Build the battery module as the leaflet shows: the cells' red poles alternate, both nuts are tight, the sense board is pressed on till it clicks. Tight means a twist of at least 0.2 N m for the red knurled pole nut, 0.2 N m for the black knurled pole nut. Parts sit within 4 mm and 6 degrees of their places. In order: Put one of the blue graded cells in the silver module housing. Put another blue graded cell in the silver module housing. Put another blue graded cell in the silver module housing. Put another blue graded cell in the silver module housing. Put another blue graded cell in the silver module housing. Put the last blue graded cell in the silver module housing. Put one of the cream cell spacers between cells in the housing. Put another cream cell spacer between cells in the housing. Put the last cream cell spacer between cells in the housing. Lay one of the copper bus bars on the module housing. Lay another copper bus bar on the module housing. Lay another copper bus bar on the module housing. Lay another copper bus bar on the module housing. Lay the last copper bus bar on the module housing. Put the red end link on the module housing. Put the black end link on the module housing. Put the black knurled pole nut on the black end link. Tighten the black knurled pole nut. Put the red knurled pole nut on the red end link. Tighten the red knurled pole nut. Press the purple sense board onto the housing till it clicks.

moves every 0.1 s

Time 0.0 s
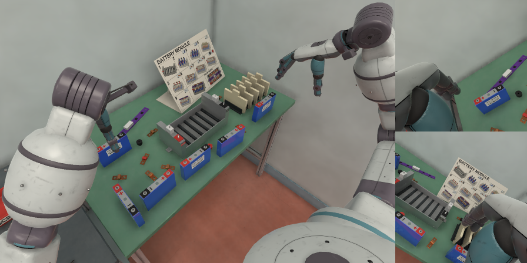C549 R587621406499600500429499570119t521487652i530630654m506630655e674655371 L429625354500600500571500430119t521514652i530370654m506370654e410643255

hold
R500498500 L500498500
R501493500e500494500 L501493500e501494499
R501487499e501488499 L501486499e503487500
R501481499e502481498 L501479499e504481499
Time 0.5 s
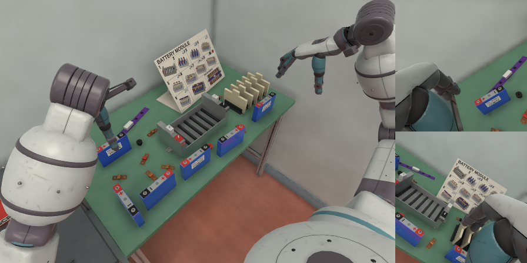C549 R587618406499600500429499570119t521487652i530630654m506630655e674652371 L429622354500600500571500430119t521514652i530370654m506370654e411640255

R501477499e502476498 L501476499e504479499
R500473499e502473498 L501473499e505478501
R500474500e502474498 L500475500e505479501
R500475500e503474497 L500475500e505478500
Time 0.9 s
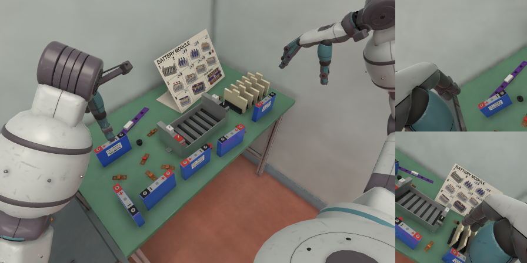C549 R587607406499600500429499570119t521487652i530630654m506630655e675641370 L429611353500600500571500430119t521514652i530370654m506370654e413631256

R500476500e503475497 L499476500e504479500
R500480500e502479498 L500479500501500501500e503481499
R500480500501500501500e502480498 L500480500e503482499
R499478500e503477497 L500478500e504479500
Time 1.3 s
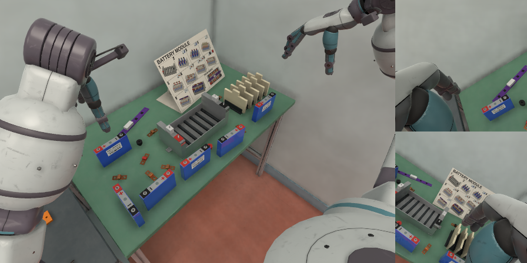C549 R587598406499600501429499570119t521487652i530630654m506630655e676631369 L429602353499600500571501430119t521514652i530370654m506370654e414622255

R500476500e503474497 L500476500e504478501
R500479500e502477498 L500479500e503480500
R500483500e501482499 L500483500e503484500
R500482500e502480498 L500482501e503482500
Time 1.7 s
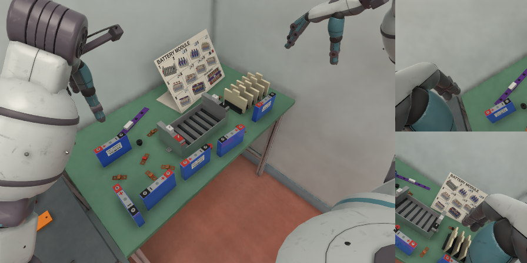C549 R587589406499600501429498570119t521487652i530630654m506630655e677622368 L429593353499600500571501430119t521514652i530370654m506370654e416614255

R500479500e502476497 L500479501e504480501
R500480500e502477498 L500479500e504481501
R500477500500500500500e502475498 L500478500e504480501
R500478500e503475497 L499479500e504480500
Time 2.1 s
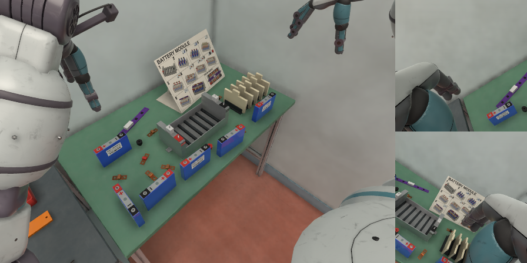C549 R587580406499600501429499570119t521487652i530630654m506630655e678612367 L429584354499600500571501430119t521514652i530370654m506370654e417606256

R499482501e503478497 L499483500e504483500
R499490501e501486499 L499491500499500499500e503488498
R499495501500500500500e500493500 L499497501
R499500501e499499501 Le500500499
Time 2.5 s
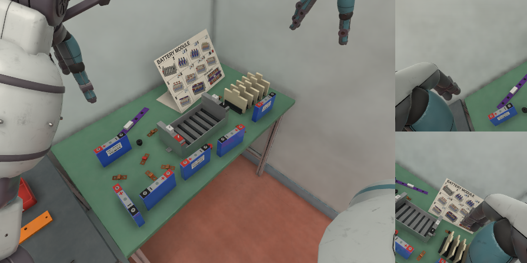C549 R587575406499600501429499570119t521487652i530630654m506630655e679605366 L429579354500600500571500430119t521514652i530370654m506370654e418600255

R499502501 L499503501
R500499500500500500500
hold
R501499499 L501498499
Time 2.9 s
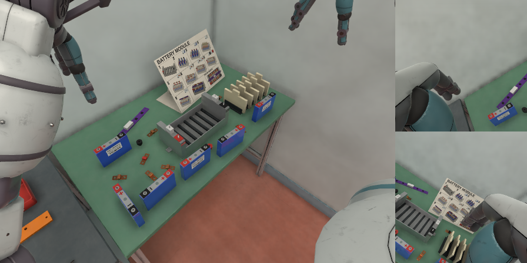C549 R586576407499600500429499570119t521487652i530630654m506630655e679605366 L428580354500600499571499430119t521514652i530370654m506370654e418601255

B502498497
B506492489
B512484479
B517476470
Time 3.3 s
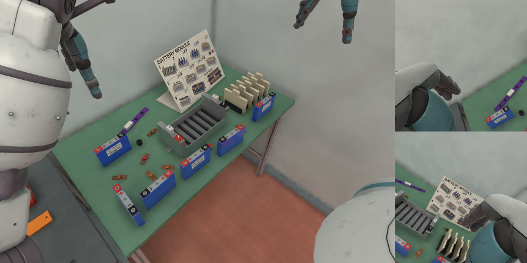C549 R592575408500600501431499572119t521487652i530630654m506630655e683605367 L432580360501600500569500428119t521514652i530370654m506370654e420601264

B522471463
B524467458
B526465456
B525464456
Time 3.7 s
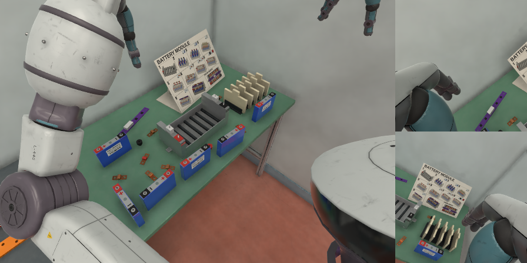C549 R616576423499600500440499580119t521487652i530630654m506630655e701605370 L452580394500600499560499420119t521514652i530370654m506370654e428601297

B524466457
B521470461
B518476468
B513483478
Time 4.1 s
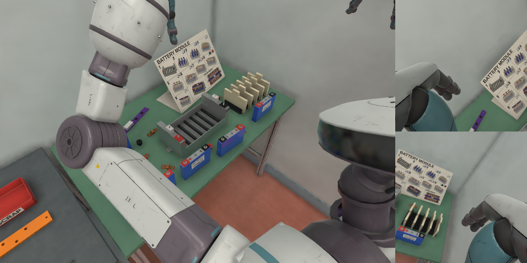C549 R642576433499600500449499586119t521487652i530630654m506630655e720605370 L475580422500600499551499414119t521514652i530370654m506370654e440601329

B508490487
hold
hold
hold
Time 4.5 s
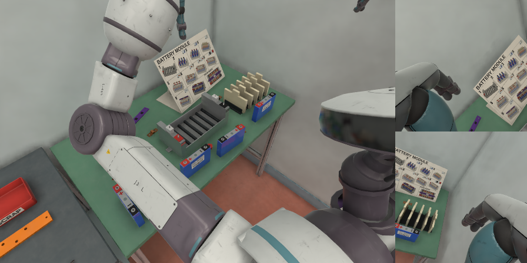C549 R646575434499600500451499587119t521487652i530630654m506630655e723605370 L479580427500600499549499413119t521514652i530370654m506370654e443601335

hold
hold
hold
hold
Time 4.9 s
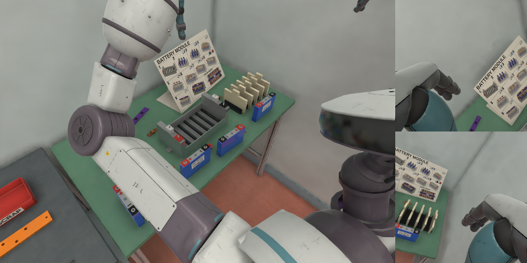C549 R646576434499600501451499587119t521487652i530630654m506630655e723605370 L480580427500600499549499413119t521514652i530370654m506370654e442601335

hold
hold
Lt500501500i500498500
Lt500508497i500490496m500495498
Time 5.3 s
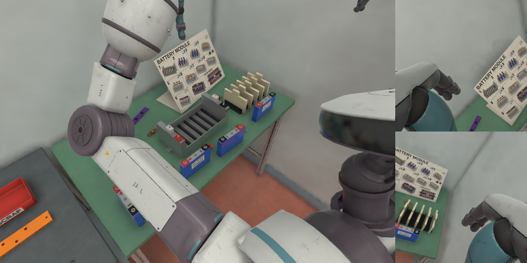C549 R646575434499600501451499587119t521487652i530630654m506630655e723605370 L479580427500600499549499413119t521514652i530370653m506370654e442601335

Lt500518491i500482490m500489493
Lt501525484i500477484m500479486
Lt502522482i500480483m500479483
Lt499512489i500487487
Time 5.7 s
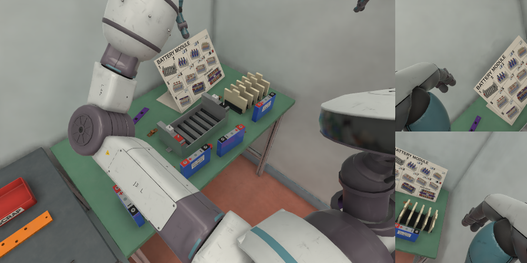C549 R646575434499600501451499587119t521487652i530630654m506630655e723605370 L479580427500600499549499413119t523540637i530347639m506350641e442601335

Lt499504495i500492491m500491491
Lt499502497i500498496m500494495
hold
L504504499t500493507i500507506m500504504e498499498
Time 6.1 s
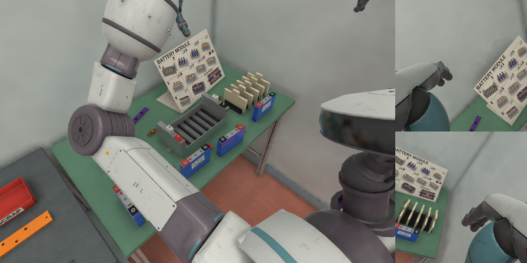C549 R646575434499600501451499587119t521487652i530630654m506630655e723605370 L479580427500600499549499413119t522544630i530341631m506340632e442601335

L511513496500499500500t500488510i500510509m500509508e492495491
L519524493500498500500t500489509i500512511m500511510e486492483
L527533489500497500500t500491505i500511509m500511509e485489481
L533540488500497500500t500491505i500511508m500511508e486486481
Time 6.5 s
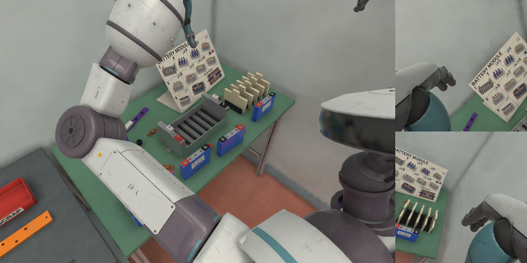C549 R646575434499600501451499587119t521487652i530630654m506630655e723605370 L487589424499600500551500414119t522532641i530353643m506352643e438598330

L536544488500497499500t500493504i500511508m500511508e489485484
L536543488500497499500t500496503i500511507m500511507e493480487
L535543488500497499500t500498502i500511506m500511507e495476488
L535542487500497499500t500498501i500511504m500511504e499473492
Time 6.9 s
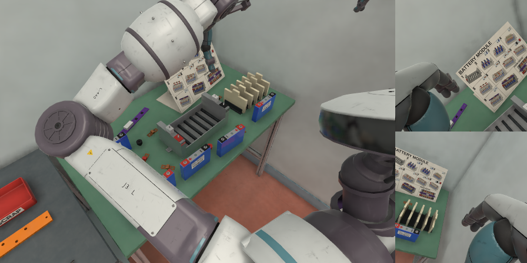C549 R646575434499600501451499587119t521487652i530630654m506630655e723605370 L501607419499600500555500416119t522524646i530367652m506366652e435590324

L535543487500497499500t500495503i500511503m500511502e504489502
L536544487500497499500t500492504i500510501m500510500e507506511
L536544488500497499500t500490505i500509500m500510500e511505515
L535543489500497499500t500490504i500509499m500510500e512497514
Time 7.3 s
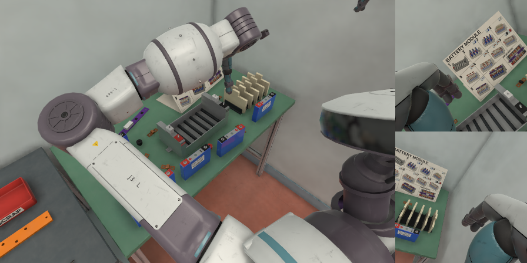C549 R646575434499600501451499587119t521487652i530630654m506630655e723605370 L516625414500600500559500419115t521516650i530382655m506380654e438588327

L533545489500497500500t500490503i500509500m500511501e512504516
L531547489500498500500t500491501i500509500m500511500e513516519
L527548490500498500500t500492500i500510500m500511500e513521519
L523552492499498500500t500492500i500510500m500511500e512526518
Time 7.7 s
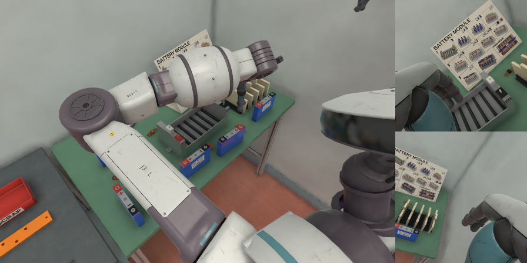C549 R646575434499600501451499587119t521487652i530630654m506630655e723605370 L529644409500600500562501421089t522504653i530394655m506394654e443592335

L519554493500498500500t500491500i500511500m500510500e511530516
L515553495t500490500i500505500m500505500e508531512
L511554496500499499500t500489500i500505500m500505500e507531509
L506547498t500489500i500504500m500504500e505525505
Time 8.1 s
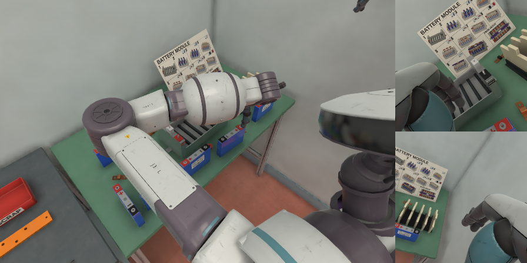C549 R646575434499600501451499587119t521487652i530630654m506630655e723605370 L535666407500600500564500423068t522492653i530404655m506403655e447605340

L503537499t500489500
L501523499500500500500t500489500
L500510499t500495500i500504500m500502500
L500502500t500501500i501500500m499500500
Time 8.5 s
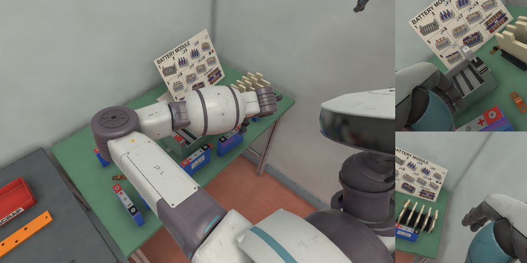C549 R646575434499600501451499587119t521487652i530630654m506630655e723605370 L536677407500600500564500423052t522479653i530408655m506407654e448611341

Lt500499500i500499500m500499500
Lt500497500i500498500m500499500
hold
L500500500
hold
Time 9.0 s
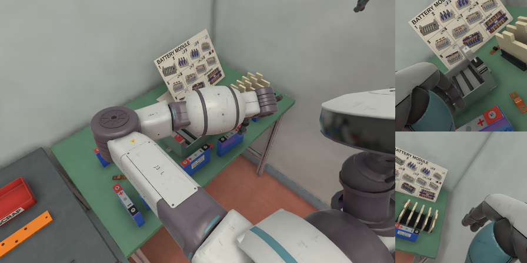C549 R646575434499600501451499587119t521487652i530630654m506630655e723605370 L536677407500600500564500423050t522478653i530407655m506406654e448611341

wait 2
L499508500t500497500i500503500m500503500
L499517499t500498500i500502500m500501500
L499524499t500489498i500507499m500504499e500512500
L499525499t499498500i500502500m500503500e500511500
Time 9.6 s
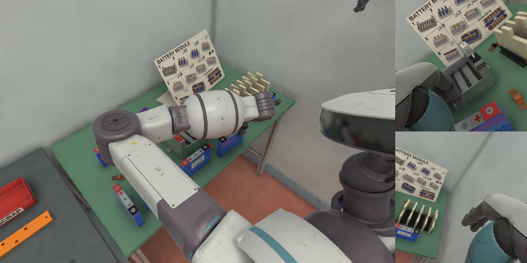C549 R646575434499600501451499587119t521487652i530630654m506630655e723605370 L536683406500600500564500423043t522473653i530410654m506409654e448614341

L499522499t500496500i500503500m500502500
L500515500t501489498i500508499m500505499
L500508500t500502500i500499500m500500501
Lm500499501
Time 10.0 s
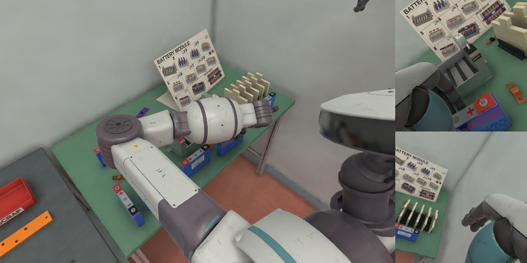C549 R646575434499600501451499587119t521487652i530630654m506630655e723605370 L536690406500600500564500423031t522466652i530416654m506413654e448618341

hold
hold
Lt500499500i500501500m500503499
Lt500495500i500505500m500506499
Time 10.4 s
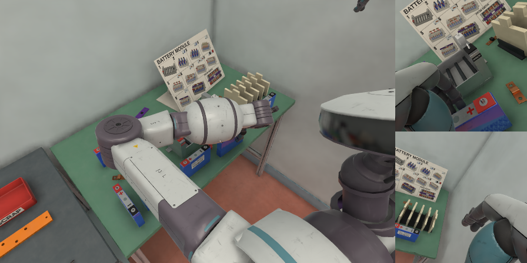C549 R646575434499600501451499587119t521487652i530630654m506630655e723605370 L536690406500600500564500423041t521473653i530411654m506412655e448618341

Lt500492501i500508501m500509500
Lt500490500i500510500m500510500
Lt500490500i500511500m500510500
Lt500496500i500506500m500499500
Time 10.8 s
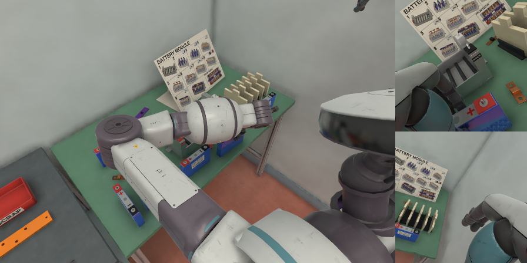C549 R646575434499600501451499587119t521487652i530630654m506630655e723605370 L536690406500600500564500423023t521465654i530421655m506421655e448618341

Lt500495499i500504499m500502499
Lt502484495i500510496m500505497
Lt503474491i500517493m501510496
Lt503472490i499519493m501510496
Lt503472490i499520493m501512496
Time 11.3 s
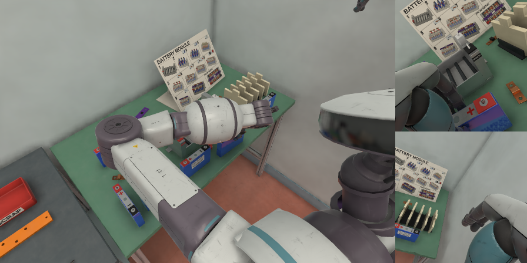C549 R646575434499600501451499587119t521487652i530630654m506630655e723605370 L536690406500600500564500423020t522462653i530422655m506421655e448618341

Lm500512496
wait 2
L500492500
L500483500
L500476500500500500500
L500473500e499484500
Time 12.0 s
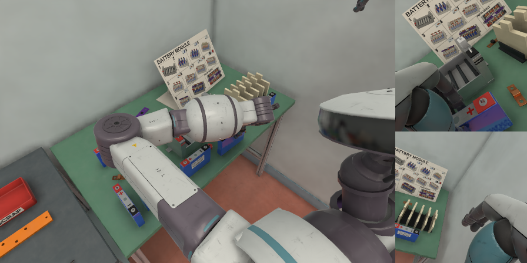C549 R646575434499600500451499587119t521487652i530630654m506630655e723605370 L536685406500600500564500423020t522463653i530422655m506422655e448616340

L500480499e500487500
L500490500e500493500
Le500500500
hold
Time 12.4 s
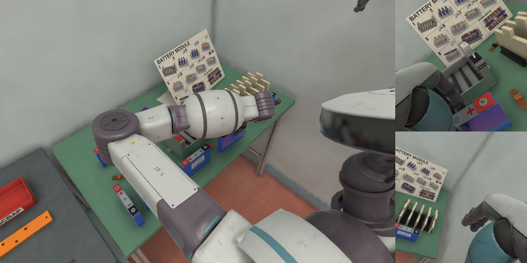C549 R646575434499600501451499587119t521487652i530630654m506630655e723605370 L536681406500600500564500423020t522463653i530422655m506422655e447613340

L500495500
L500487500500501500500
L498479500500503500500e497486497
L493472503500507500500e489481490
